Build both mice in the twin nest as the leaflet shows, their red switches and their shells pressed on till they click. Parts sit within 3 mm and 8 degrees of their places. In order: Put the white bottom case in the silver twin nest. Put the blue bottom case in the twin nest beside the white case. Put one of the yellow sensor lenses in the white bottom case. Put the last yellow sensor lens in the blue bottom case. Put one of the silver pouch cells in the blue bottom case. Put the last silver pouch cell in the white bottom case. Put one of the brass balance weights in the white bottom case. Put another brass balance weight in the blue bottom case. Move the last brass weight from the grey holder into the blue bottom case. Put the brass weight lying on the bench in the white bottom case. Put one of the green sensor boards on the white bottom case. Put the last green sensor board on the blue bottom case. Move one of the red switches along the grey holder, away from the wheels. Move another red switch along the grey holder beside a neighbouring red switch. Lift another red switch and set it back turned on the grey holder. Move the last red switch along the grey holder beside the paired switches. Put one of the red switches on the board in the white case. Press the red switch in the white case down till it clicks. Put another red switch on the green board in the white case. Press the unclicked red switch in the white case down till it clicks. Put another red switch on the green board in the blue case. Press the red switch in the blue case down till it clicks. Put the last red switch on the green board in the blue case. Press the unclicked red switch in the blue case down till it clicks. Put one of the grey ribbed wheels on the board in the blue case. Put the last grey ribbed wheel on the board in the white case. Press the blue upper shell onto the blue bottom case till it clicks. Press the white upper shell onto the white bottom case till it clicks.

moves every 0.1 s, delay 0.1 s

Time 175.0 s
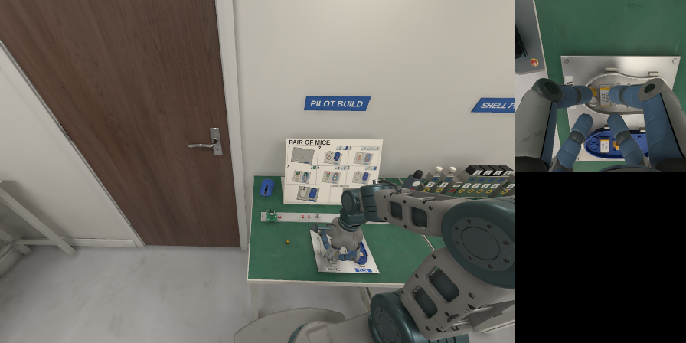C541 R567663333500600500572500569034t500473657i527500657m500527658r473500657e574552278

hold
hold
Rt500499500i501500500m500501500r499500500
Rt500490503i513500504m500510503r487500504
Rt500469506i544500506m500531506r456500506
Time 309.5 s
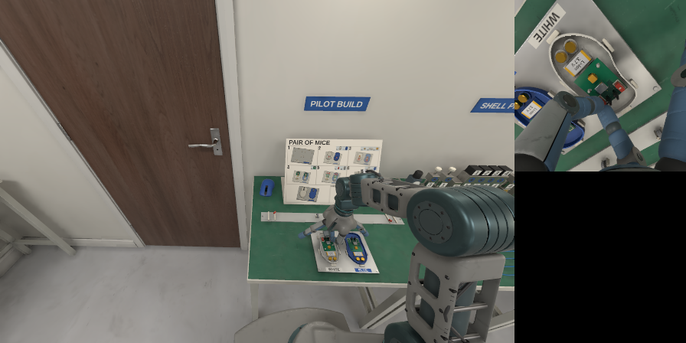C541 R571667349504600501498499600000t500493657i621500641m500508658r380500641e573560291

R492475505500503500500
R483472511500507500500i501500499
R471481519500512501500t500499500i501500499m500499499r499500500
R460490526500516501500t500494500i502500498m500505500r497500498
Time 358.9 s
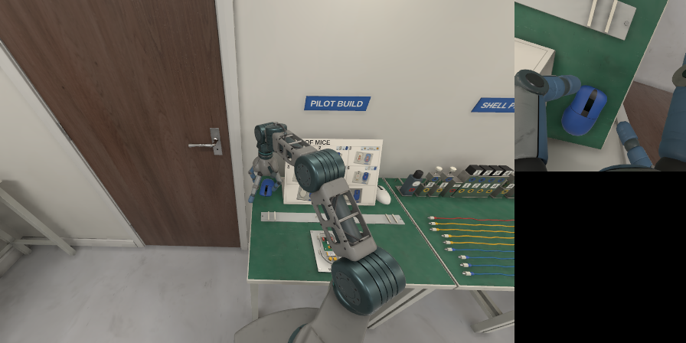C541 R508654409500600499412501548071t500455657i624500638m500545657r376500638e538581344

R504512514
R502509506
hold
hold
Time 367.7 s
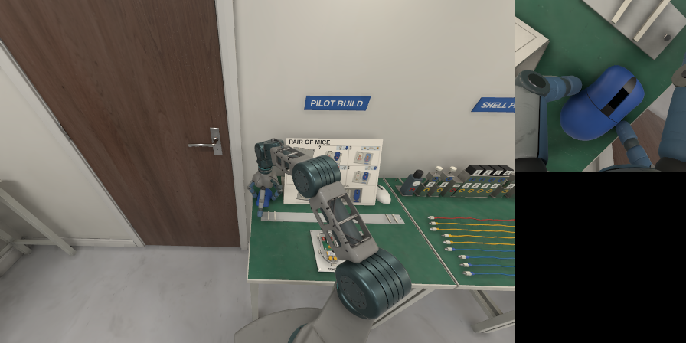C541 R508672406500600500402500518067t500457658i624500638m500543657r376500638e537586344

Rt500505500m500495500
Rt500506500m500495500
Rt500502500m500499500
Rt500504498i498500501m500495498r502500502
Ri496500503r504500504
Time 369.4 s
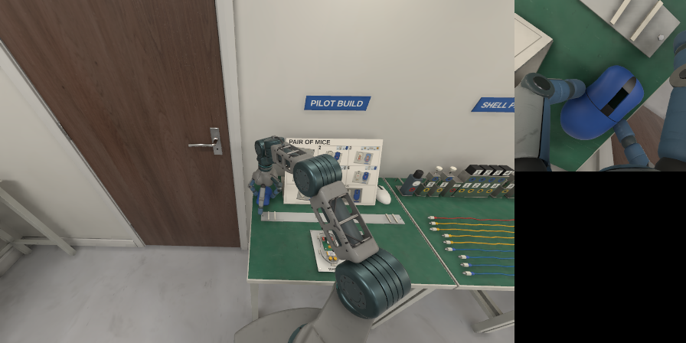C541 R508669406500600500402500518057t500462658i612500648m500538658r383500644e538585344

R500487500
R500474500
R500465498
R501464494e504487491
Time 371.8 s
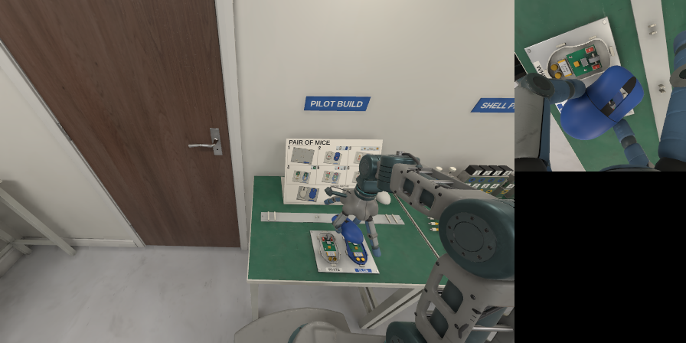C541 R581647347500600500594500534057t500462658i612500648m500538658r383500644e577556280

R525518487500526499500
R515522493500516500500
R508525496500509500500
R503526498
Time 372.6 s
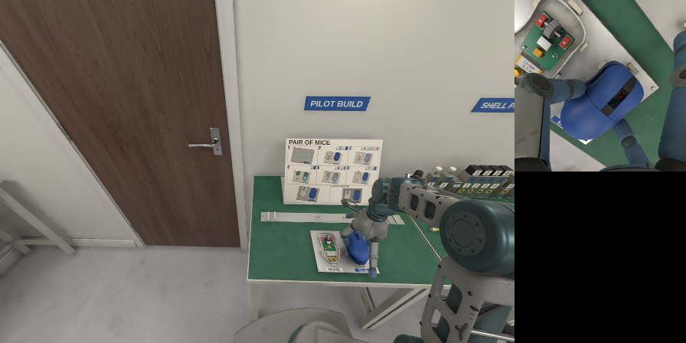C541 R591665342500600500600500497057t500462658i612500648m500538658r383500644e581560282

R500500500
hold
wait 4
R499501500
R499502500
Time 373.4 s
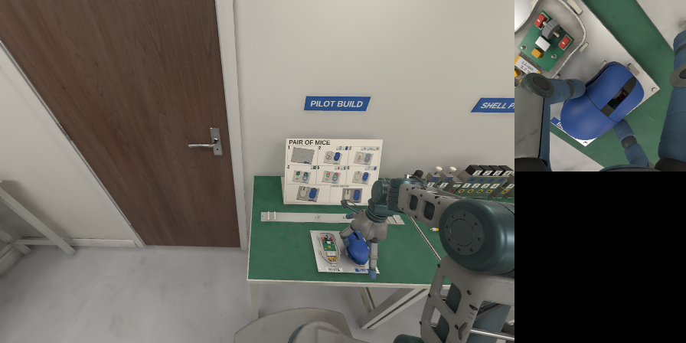C541 R591665342500600500600500497058t500462658i612500648m500539658r383500644e581560283

R499503500
R500503500
R500503500
R500503500
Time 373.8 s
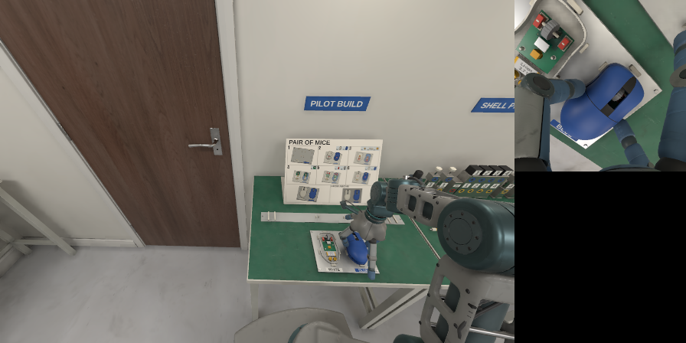C541 R591667342500600500600500497058t500462658i612500648m500539658r383500644e581560284

R500503500
R500502500
R500501500
hold
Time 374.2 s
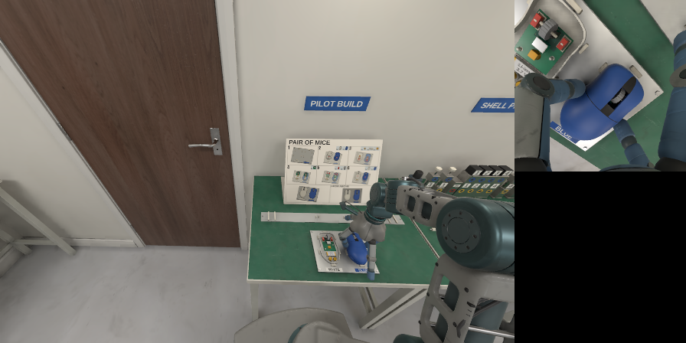C541 R591668342500600500600500497058t500462658i612500648m500539658r383500644e581560284

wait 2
Rt500505498m500490497
Rt500512496m500479493
Rt500520493i496500503m500468487r502500501
Rt500523491i494500504m500465483r504500503
Ri493500504r506500504
Ri493500504r507500505
R500501500i493500504r507500505
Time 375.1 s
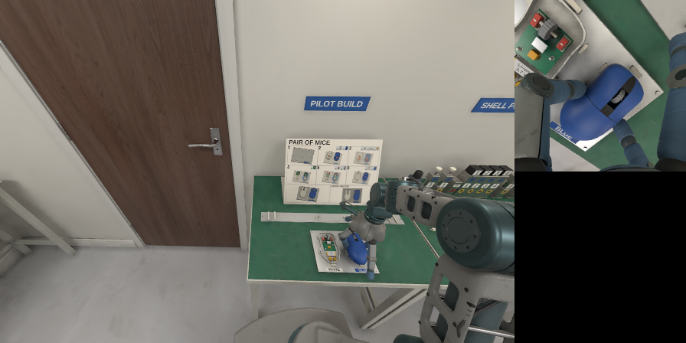C541 R591668342500600500600500497055t500463657i607500651m500537657r387500647e581560284

R501502500i493500504r507500505
R501503500
R501506500m500466484r501500500
R500509500r497500498
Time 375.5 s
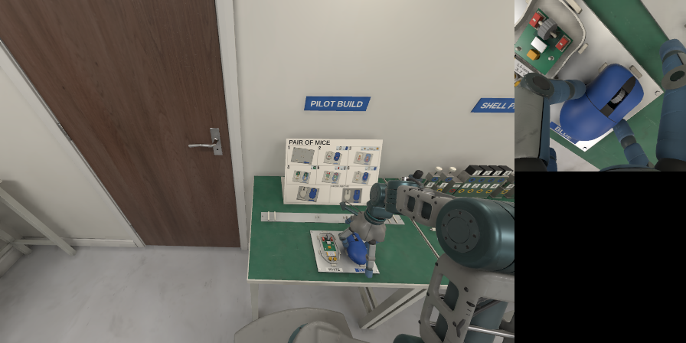C541 R591668342500600500600500497055t500463657i599500655m500537657r394500652e581560284

R500509500
Ri499500500m500466485r502500501
Rr502500501
hold
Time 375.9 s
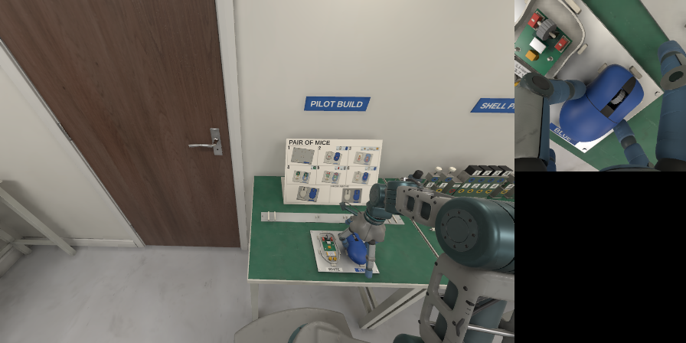C541 R591668342500600501600500497055t500463657i597500656m500537657r394500652e581561285

Rr502500501
R500511499
R500512499r503500502
R500512499
hold
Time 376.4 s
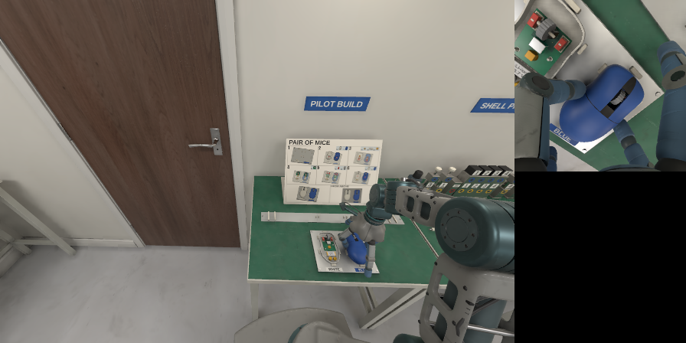C541 R591669342500600501600500497055t500463656i597500656m500537657r396500653e581561285

Rr500500499
hold
R500510500
R500506500r504500502
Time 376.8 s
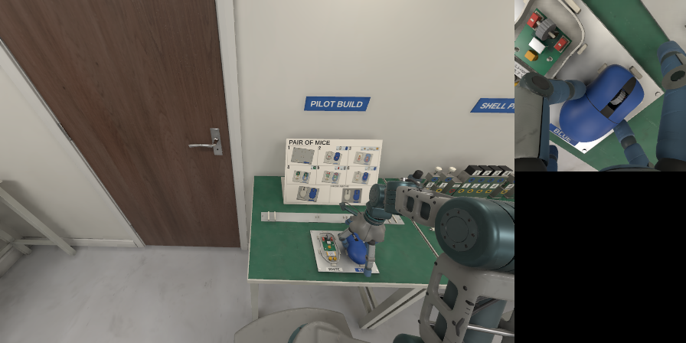C541 R591669342500600501600500497055t500463656i597500656m500537657r398500654e581561285

R500501500
R500500500
hold
hold
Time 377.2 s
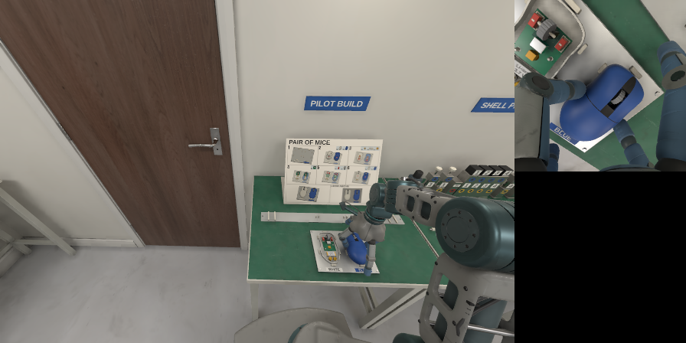C541 R591668342500600500600500497055t500463656i597500656m500537657r401500655e581560285

Rt500511497m500482494
Rt500499500m500499500
Rt500498500m500502500
Rt500496500m500504500
Rt500495500i508500496m500506500r492500496
Rt500494500i517500490m500507500r485500491
Rt500496500i518500489m500504500r484500490
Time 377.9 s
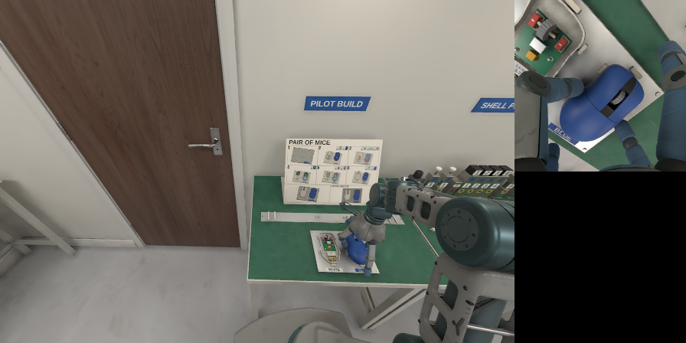C541 R591668342500600500600500497064t500458657i598500655m500542657r400500655e581560285

Ri517500488r486500490
Ri512500491r488500490
Rr491500493
Rt500500501i505500496r494500495
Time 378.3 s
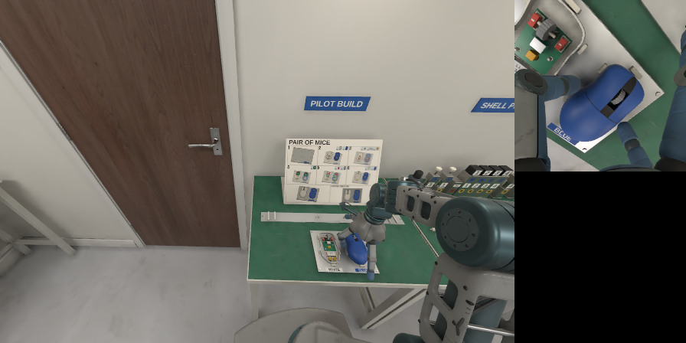C541 R591668342500600500600500497072t500454657i619500642m500546657r382500643e581560285

hold
hold
R500488500
R500475500500499500500
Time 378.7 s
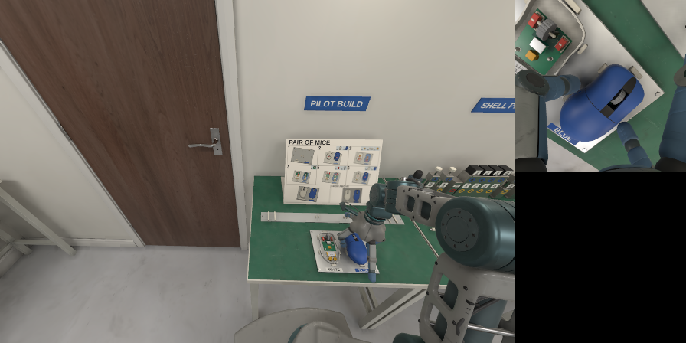C541 R591668342500600500600500497072t500454658i624500638m500546657r376500638e581560285

R499466500500497500500
R498463500500494500500
R497461499500489500500
R496462498500483500500
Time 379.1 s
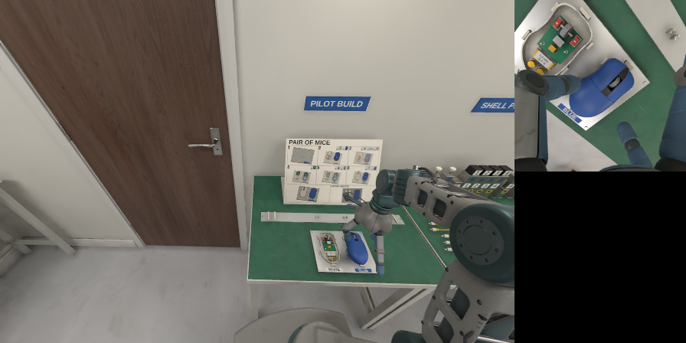C541 R591653342500600501600500504072t500454658i624500638m500546657r376500638e580557278

R493465497499471500500
R489471496499460500500
R487482494500453500500
R487493494500450500500
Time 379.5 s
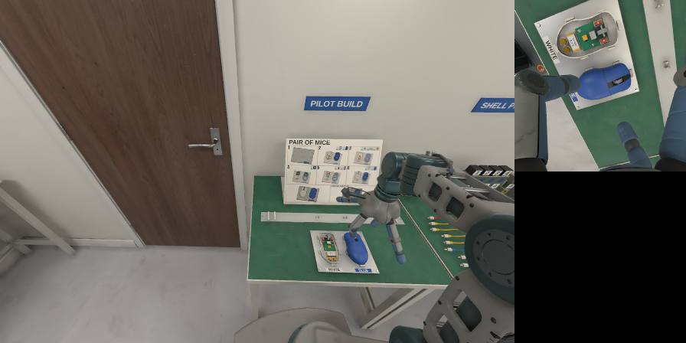C541 R587639340500600501587500549072t500454658i624500638m500546657r376500638e578554272

R487499494499451499500
R488502495499455499500
R491503496500465500500
R494504497500476501500
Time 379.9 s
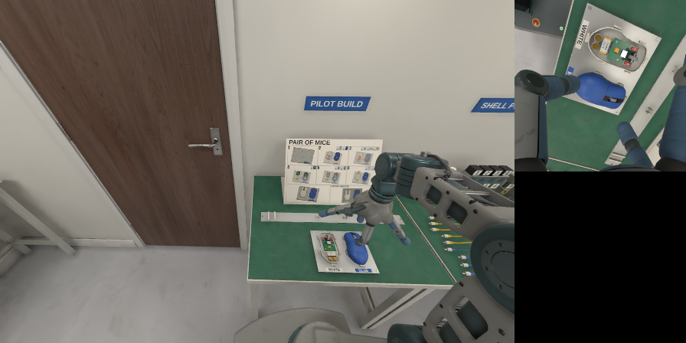C541 R582639338500600500535500594072t500454658i624500638m500546657r376500638e577553269

R497503499500488500500
R499501500500496500500
hold
hold
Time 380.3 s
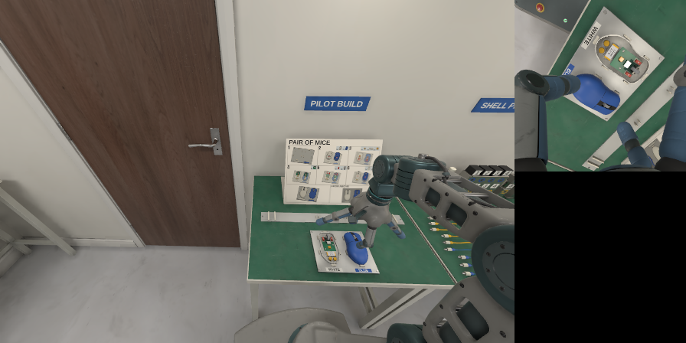C541 R581640337500600500519500598072t500454658i624500638m500546657r376500638e577553268

hold
B499500495
B497500487
B495500477
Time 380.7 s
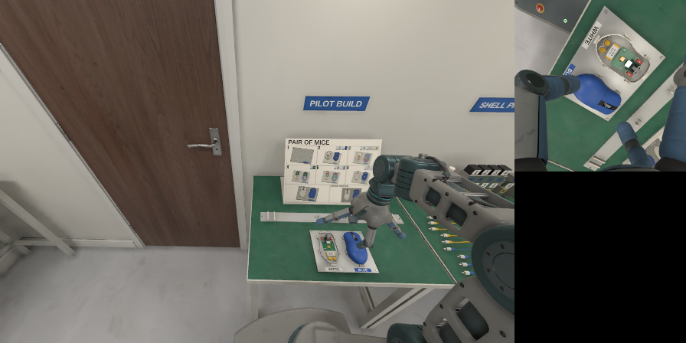C541 R581640337500600500520500598072t500454658i624500638m500546657r376500638e577553268

B493500468
B491500459
R501500499 B489500452
B487501445
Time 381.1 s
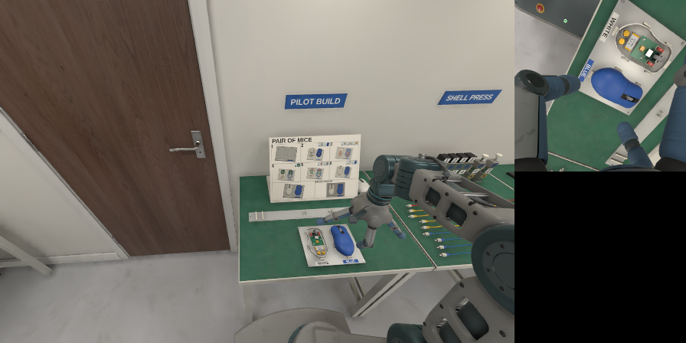C541 R581640337500600500520500598072t500454658i624500638m500546657r376500638e576553270

B486501439
B485501434
B484501430
B483501426
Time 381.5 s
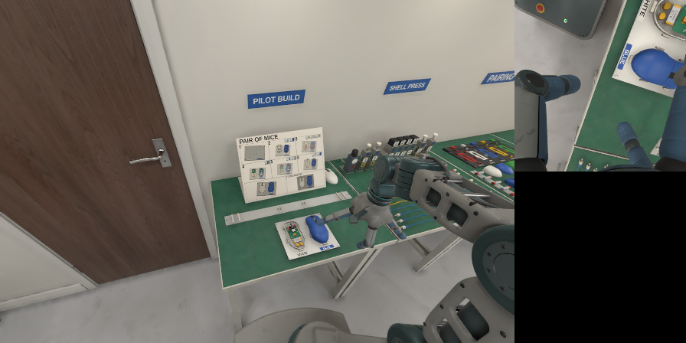C541 R581640337500600500520500598072t500454658i624500638m500546657r376500638e576553270

B482501423
B482501421
R500500500500501500500 B482501421
B482501421
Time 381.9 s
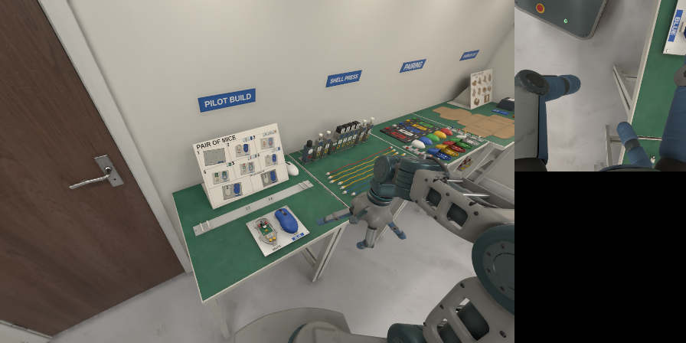C541 R581640337500600500520500598072t500454658i624500638m500546657r376500638e576553270

B482501423
B483501425
B484501430
B485501434
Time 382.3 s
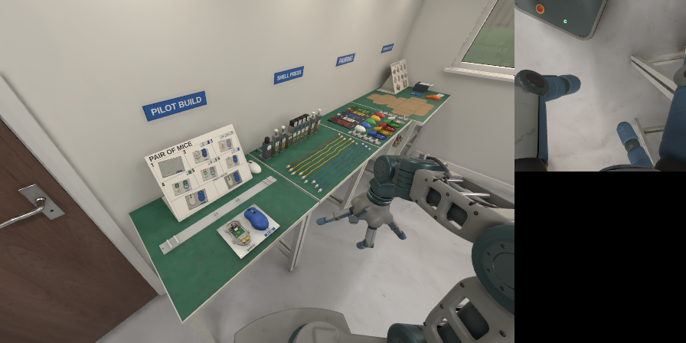C541 R581640337500600500521500598072t500454658i624500638m500546657r376500638e576553270

B486501440
B487501447
B489501455
B491501463
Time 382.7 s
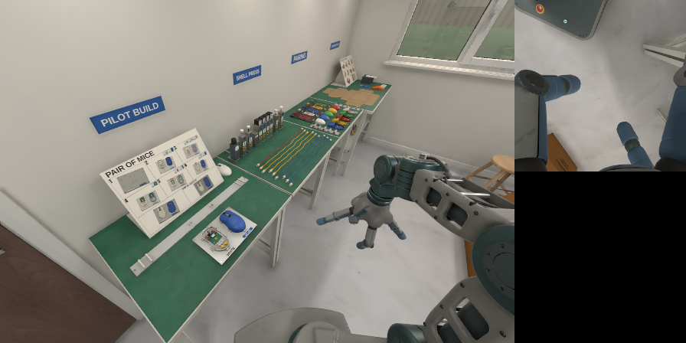C541 R581640337500600500521500598072t500454658i624500638m500546657r376500638e576553270

R499500501 B493501471
B495500480
B498500489
R499500500500499500500 B502500497
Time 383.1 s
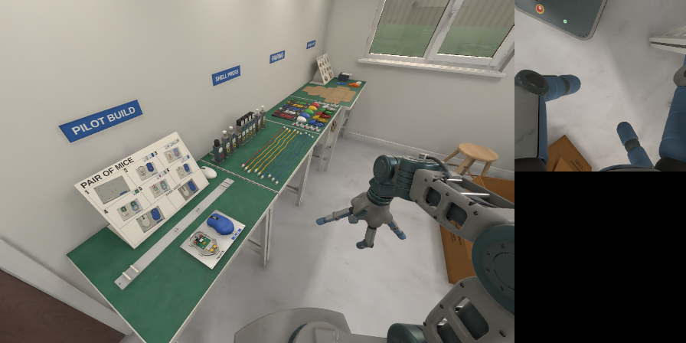C541 R581640337500600500521500598072t500454658i624500638m500546657r376500638e577553269

B512500500
B527500501
B541500500
B550500500
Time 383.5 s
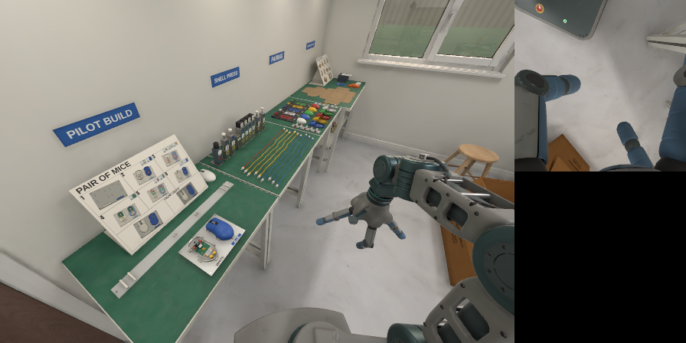C541 R581640337500600501520499598072t500454658i624500638m500546657r376500638e577553266

R500500501 B554500499
B551500499
B544500500
B532500500
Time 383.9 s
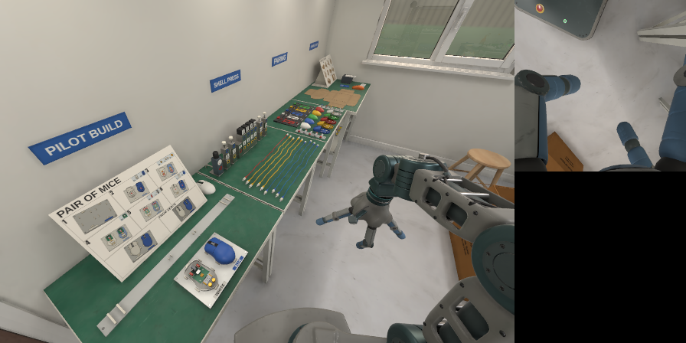C541 R581640337500600500520500598072t500454658i624500638m500546657r376500638e577553265

B516500500
B504500503
B501500513
B503500526
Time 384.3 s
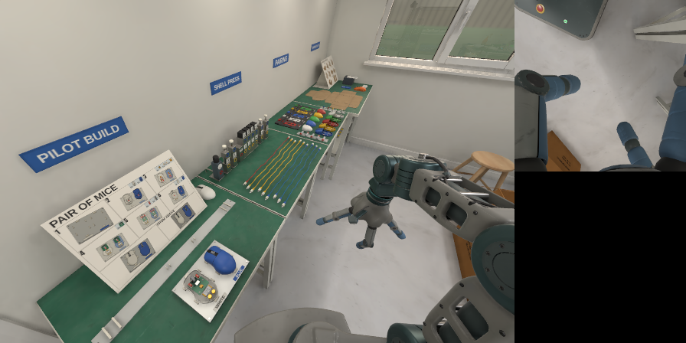C541 R581640337500600500520500598072t500454658i624500638m500546657r376500638e577553269

B505501538
R499500500 B507501548
R499500500 B508501557
B509501563
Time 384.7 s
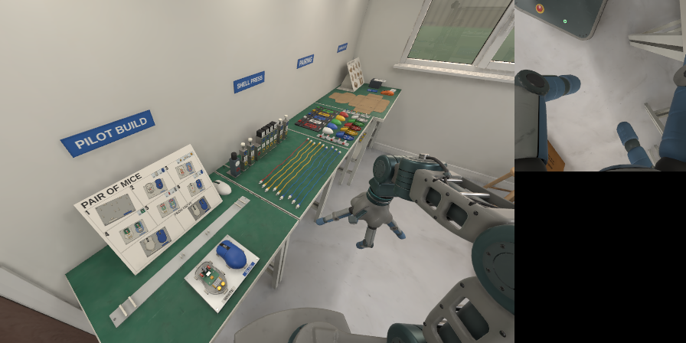C541 R581640337500600500520500598072t500454658i624500638m500546657r376500638e577553267

B510501568
B511501572
B511501574
R499500500 B511501573
